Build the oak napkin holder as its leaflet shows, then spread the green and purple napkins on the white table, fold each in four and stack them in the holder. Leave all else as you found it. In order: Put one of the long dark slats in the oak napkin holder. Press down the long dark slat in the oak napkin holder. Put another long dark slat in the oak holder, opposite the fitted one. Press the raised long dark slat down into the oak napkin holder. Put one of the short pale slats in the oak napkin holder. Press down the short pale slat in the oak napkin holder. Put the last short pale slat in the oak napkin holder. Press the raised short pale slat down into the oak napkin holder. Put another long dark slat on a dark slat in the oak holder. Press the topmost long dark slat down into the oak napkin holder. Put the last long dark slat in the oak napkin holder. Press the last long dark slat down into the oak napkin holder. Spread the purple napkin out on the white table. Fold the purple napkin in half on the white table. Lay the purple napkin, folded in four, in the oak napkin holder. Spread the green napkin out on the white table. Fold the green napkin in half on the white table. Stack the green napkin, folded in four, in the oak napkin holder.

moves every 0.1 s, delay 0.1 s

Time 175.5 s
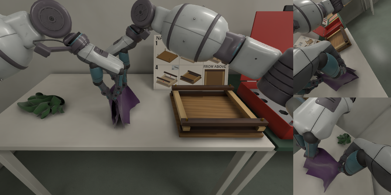C535 R474567383500600500400500501000t522545654i530565654m506562655e590538325 L474565352500600505400500490000t522453652i529440653m506439654e359544291 E500535

R553493505e536501486 L552494505
R554501505e536503485 L554501505499501500500
R553505505 L553505504
R553504505 L553505504499500500500
R553504504500501500500e532505483 L553505504e540497526
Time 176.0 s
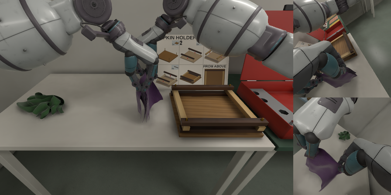C535 R501562385500600500400500501000t522545654i530565654m506562655e608538318 L500561354500600503400500491000t522453652i529440653m506439654e377540308 E500535

R554505504e531503482 L554505504499500499500e541495524
R554504504e528503482 L554505505e542497522
R554505504e525504483 L553506505500501500500e544498521
R553507504500500500500e525506482 L553509504500501501500e546498519
R553511504500500502500e525509481 L553512503500500502500e548498517
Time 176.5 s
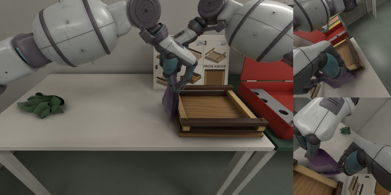C535 R530565387499600500400499502000t522545654i530565654m506562655e624541308 L530563356499600500400499492000t522453652i529440653m506439654e401538322 E500535

R552515503500500504500e525512479 L552515502500500504500e550497515
R552519501500500506500e525515477 L551520501500500505500e553496514
R551522500499500507500e524517477 L551523500501500507500e554496510
R550525500499500507500e521517477 L550525500501500508500e556496508
R549526501500500507500e519517478 L549526500501500508500e556498504
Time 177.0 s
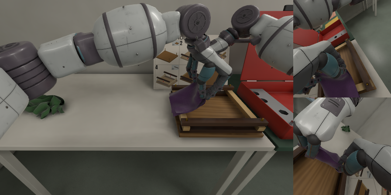C535 R558574388490600500400490502000t522545654i530565654m506562655e638548296 L557572357490600499401490492000t522453652i529440653m506439654e430536330 E500535

R547528500500500507500e516517480 L547529500501500507500e555501502
R541533500500500505500e512516483 L541535500501500505500
R533537500500500503500e508514488 L533538500
R524534501 L523535500501500500500
R515527501 L515528500
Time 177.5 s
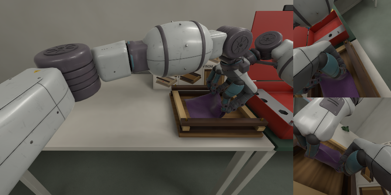C535 R581590388479598500402479502000t522545654i530565654m506562655e646557286 L580589357479598499403479492000t522453652i529440653m506439654e457538331 E500535

R507514500 L507515500
hold
hold
hold
hold
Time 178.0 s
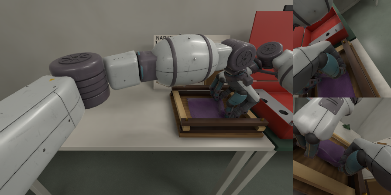C535 R585597388479598500402479502000t522545654i530565654m506562655e646560285 L585596357479598500402479492000t522453652i529440653m506439654e462542330 E500535

L500501501
hold
R500500501
hold
hold
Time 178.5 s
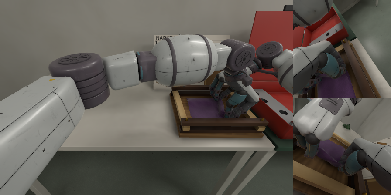C535 R585597388479598500402479502000t522545654i530565654m506562655e646560285 L585596357479598500402479492000t522453652i529440653m506439654e462543330 E500535

hold
Rt501517495i500492497m500496498 Lt501489496i500505498m500503498
R501499500t500506497i500502499m500506499 L500500500t500499499i501494501m499493500
Rt500493499i500514500m500518500 L501499500t499509501i501483502m499482501
R501499500t500488500i500517501m501516500 L501498500t499513501i501480501m500484500
Rt499485501i500516500m500516500 Lt500513501m500485500
R500498500t500492501i500507500m500507500 L500498500i500492500
R501497500 L501496500
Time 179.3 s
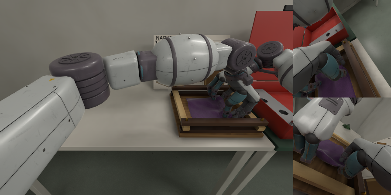C535 R586597388479598500402479502026t521534653i530582654m506581654e646560285 L585595357479598500402479492025t521465653i530419654m506420654e462542330 E500535

R501494500 L501491500
R501486500 L501480500
R500475500t500501500 L501468500e501471499
R500463500 L500457500e502457498
R501454498 L497450499500499500500e499460497
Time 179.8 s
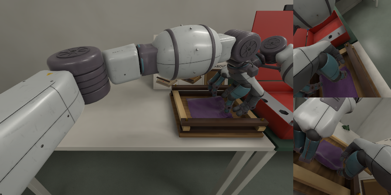C535 R586591388479598500402479502029t522533653i530583654m506583654e646557285 L586587357479598500402480492028t522467653i530418655m505418654e462536330 E500535

R502451494500503499500 L484457498500497499500
R504453489499506498500e510479491 L469467498501495498500
R506462480498510496500e518480480 L456479496500493496500
R508470471498513494500 L449486495500491496500
R510475467499515493500 L446490494500491496500
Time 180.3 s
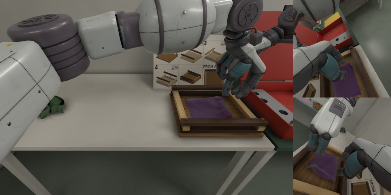C535 R588567383483598501402483511028t522534653i530583654m506583654e651547281 L574567356483598500403483485028t522467653i530418655m505418654e449523330 E500535

R511475467499516494500 L446491493500491496500
R510476468498516494500 L446492494500491496500
R509477469498515494500 L446492495500491496500
R508481474498512495500 L446492496500491496500
R507485480498509496500e508490481 L447492495500491496500e443501480
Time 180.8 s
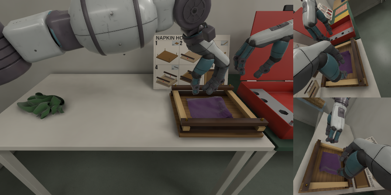C535 R594554366496600501408496539028t522534653i530583654m506583654e662540263 L545562353491600500406492468028t522467653i530418655m505418654e415524325 E500535

R504493489499505498500 L447492495500491497500e446500477
R501497497 L448492495500491497500e449501475
L456494495500492497500e458503477
L467495497500494498500e468501481
L482497498
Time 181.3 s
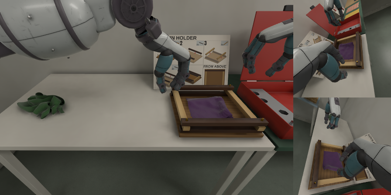C535 R596549360500600500412500547028t522534653i530583654m506583654e664538258 L518558350499600500412499453028t522467653i530418655m505418654e386526313 E500535

hold
hold
L501500501500500500500
hold
hold
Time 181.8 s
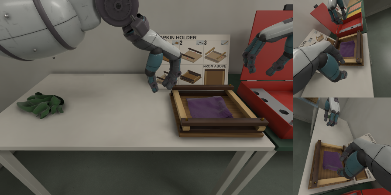C535 R596549360500600500412500547028t522534653i530583654m506583654e664537258 L513556349500600500413500451028t522467653i530418655m505418654e381525310 E500535

hold
hold
R500499499
hold
hold
